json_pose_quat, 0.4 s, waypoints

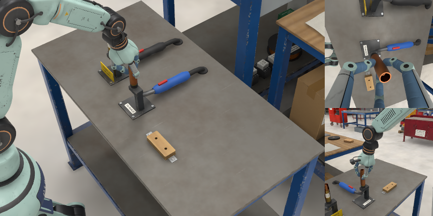R 404 246 980, 20 17 -97, 97 -20 16, 20, tips 0 -17 145, 16 10 146, -15 11 145. Base. Camera 323 -964 2081, 10 67 -73, 98 -19 -5
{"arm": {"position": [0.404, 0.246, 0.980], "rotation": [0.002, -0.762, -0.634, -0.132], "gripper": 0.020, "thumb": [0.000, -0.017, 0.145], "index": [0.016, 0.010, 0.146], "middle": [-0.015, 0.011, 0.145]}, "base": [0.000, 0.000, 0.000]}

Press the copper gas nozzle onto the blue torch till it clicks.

{"arm": {"position": [0.405, 0.247, 0.966], "rotation": [0.001, -0.762, -0.635, -0.131], "gripper": 0.005, "thumb": [0.000, 0.009, 0.130], "index": [-0.018, -0.010, 0.120], "middle": [0.015, -0.008, 0.121]}}
